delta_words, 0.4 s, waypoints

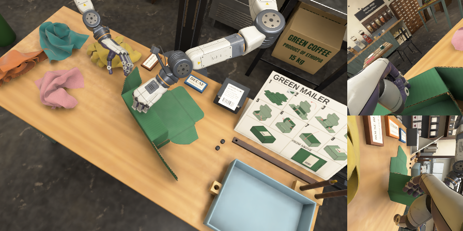R -179 792 576, -3 68 -73, 99 -7 -11, 58, tips 15 11 124, 21 83 125, 4 84 125, -12 84 121, -28 85 109. L -79 727 382, -28 95 -12, 73 29 62, 0, tips 21 -44 80, 17 -49 125, 6 -43 74, -10 -41 66, -22 -39 60. Base. Camera 884, 6 90 43, 100 -7 0

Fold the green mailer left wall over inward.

R right 3 down 2 near 3 tipaway 0t500500500i500500500m500500500r500500500 L right 2 down 6 tipaway 0t500500499i500500499m500500500r500500500l500500500 B500500500
